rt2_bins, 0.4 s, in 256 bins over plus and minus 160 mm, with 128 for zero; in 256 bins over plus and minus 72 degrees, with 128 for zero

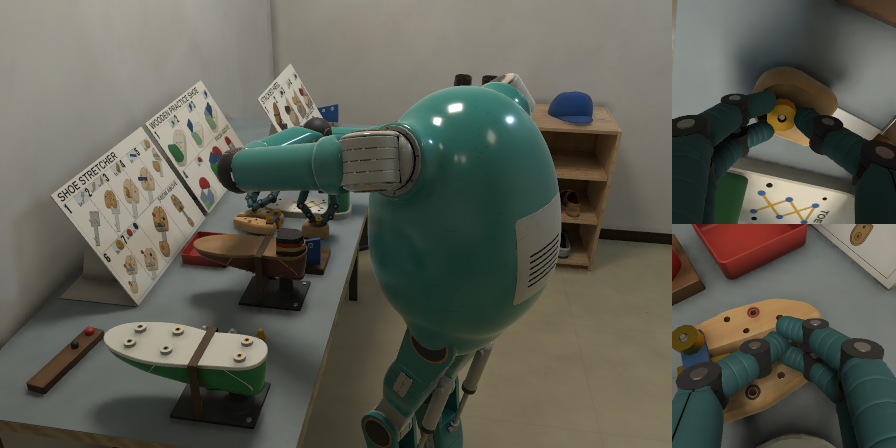R 573 59 52, -2 80 -60, 100 3 0, 0, tips 0 -5 144, 12 3 146, -12 3 145. L 387 -2 59, 0 1 -100, 65 76 0, 13, tips 0 16 145, 12 -14 146, -12 -14 146. Base. Camera -641 1038 834, 60 -64 -48, -73 -68 0

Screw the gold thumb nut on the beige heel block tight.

0 128 128 128 128 128 128 255 128 128 128 128 128 128 128 128 128 128 127 128 128 128 50 255 128 128 128 128 128 128 128 128 128 128 128 128
